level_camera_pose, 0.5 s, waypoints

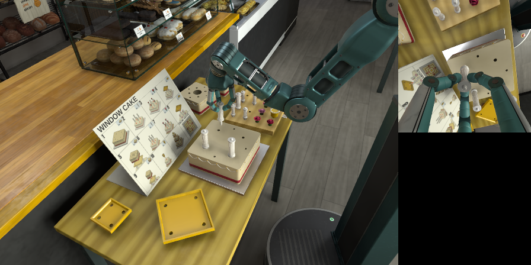R 33 616 856, 0 100 0, 19 0 -98, 14, tips 0 -15 151, 13 7 152, -14 8 152. Base. Camera 782, -5 65 76, 100 7 0
R508654464500600500519500402014t500500500i500500500m500500500 B500500500

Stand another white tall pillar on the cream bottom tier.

R505654460500600500519500402000t500509496i487493492m512493493
